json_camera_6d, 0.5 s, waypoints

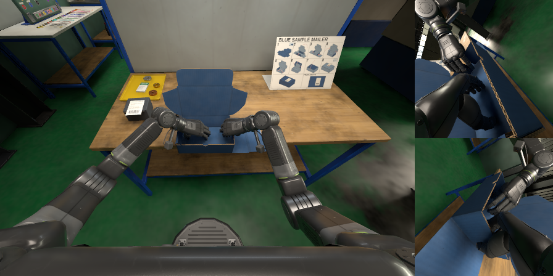R 104 -19 707, -1 15 99, -100 2 -1, 8, tips 15 33 125, 23 55 125, 4 56 123, -12 55 121, -28 55 109. L -51 0 709, 2 33 94, -100 2 2, 72, tips 15 -4 124, 21 -90 126, 4 -90 125, -12 -91 122, -27 -93 108. Base. Head 0 52. Camera 1428, 0 -61 -79
{"right": {"position": [0.104, -0.019, 0.707], "rotation": [0.020, 0.989, -0.145, -1.000, 0.018, -0.012], "gripper": 0.008, "thumb": [0.015, 0.033, 0.125], "index": [0.023, 0.055, 0.125], "middle": [0.004, 0.056, 0.123], "ring": [-0.012, 0.055, 0.121], "little": [-0.028, 0.055, 0.109]}, "left": {"position": [-0.051, 0.000, 0.709], "rotation": [0.015, 0.944, -0.330, -1.000, 0.022, 0.018], "gripper": 0.072, "thumb": [0.015, -0.004, 0.124], "index": [0.021, -0.090, 0.126], "middle": [0.004, -0.090, 0.125], "ring": [-0.012, -0.091, 0.122], "little": [-0.027, -0.093, 0.108]}, "base": [0.000, 0.000, 0.000], "head": [-0.001, 0.900]}

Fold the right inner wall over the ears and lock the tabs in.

{"right": {"position": [0.116, -0.048, 0.619], "rotation": [-0.025, 0.991, -0.134, -0.999, -0.031, -0.042], "gripper": 0.042, "thumb": [0.015, 0.018, 0.124], "index": [0.022, 0.074, 0.125], "middle": [0.004, 0.076, 0.125], "ring": [-0.012, 0.076, 0.121], "little": [-0.027, 0.078, 0.109]}, "left": {"position": [-0.052, 0.009, 0.718], "rotation": [0.007, 0.941, -0.338, -1.000, 0.005, -0.007], "gripper": 0.077, "thumb": [0.017, -0.001, 0.125], "index": [0.023, -0.097, 0.126], "middle": [0.004, -0.090, 0.125], "ring": [-0.012, -0.091, 0.122], "little": [-0.027, -0.093, 0.108]}, "base": [0.000, 0.000, 0.000], "head": [-0.001, 0.900]}
